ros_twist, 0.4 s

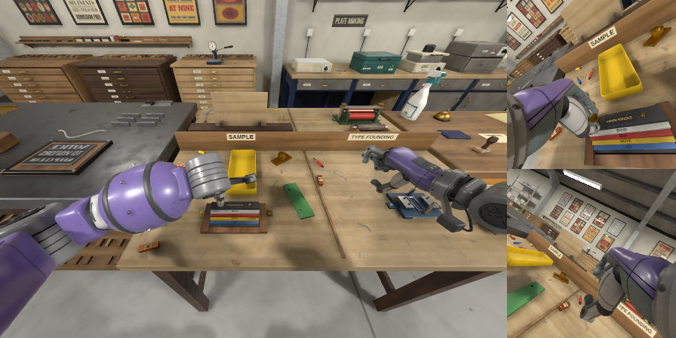R 486 -306 1053, 56 26 -79, 72 33 61, 28, tips 16 17 107, 16 76 108, 6 43 74, -10 40 66. L 473 102 957, 0 0 -100, -94 -34 0, 15, tips 14 -29 124, 23 -59 125, 6 -60 125, -10 -43 56. Base. Head 0 42. Camera 152 0 1364, 74 0 -67, 0 -100 0

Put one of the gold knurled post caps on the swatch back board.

right_twist: {linear: {x: 0.000, y: 0.000, z: 0.000}, angular: {x: 0.00, y: 0.00, z: 0.00}}
right_gripper: {position: 0.028}
right_thumb: {thumb_x: 0.000, thumb_y: 0.000, thumb_z: 0.000}
right_index: {index_x: 0.000, index_y: 0.000, index_z: 0.000}
right_middle: {middle_x: 0.000, middle_y: 0.000, middle_z: 0.000}
right_ring: {ring_x: 0.000, ring_y: 0.000, ring_z: 0.000}
left_twist: {linear: {x: 0.001, y: -0.003, z: -0.010}, angular: {x: 0.00, y: 0.00, z: 0.00}}
left_gripper: {position: 0.000}
left_thumb: {thumb_x: 0.000, thumb_y: 0.000, thumb_z: 0.000}
left_index: {index_x: 0.000, index_y: 0.000, index_z: 0.000}
left_middle: {middle_x: 0.000, middle_y: 0.000, middle_z: 0.000}
left_ring: {ring_x: 0.000, ring_y: 0.000, ring_z: 0.000}
cmd_vel: {linear: {x: 0.000, y: 0.000}, angular: {z: 0.000}}
head: {pan: 0.00, tilt: 0.00}
